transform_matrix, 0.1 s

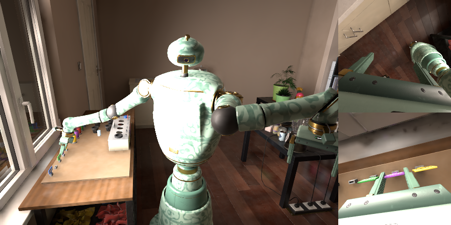R 378 -744 52, 25 -25 -94, -71 -71 0, 49. L 213 580 392, 0 0 -100, 0 -100 0, 110. Base. Camera 951 556 772, -76 -56 -33, -60 80 1
right matrix: 0.662 -0.707 0.248 0.378 -0.663 -0.707 -0.245 -0.744 0.349 -0.002 -0.937 0.052; gripper: 0.049
left matrix: 1.000 0.000 -0.003 0.213 0.000 -1.000 0.003 0.580 -0.003 -0.003 -1.000 0.392; gripper: 0.110
base: 0.000 0.000 0.000

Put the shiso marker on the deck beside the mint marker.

right matrix: 0.661 -0.707 0.250 0.379 -0.664 -0.707 -0.244 -0.744 0.349 -0.004 -0.937 0.066; gripper: 0.043
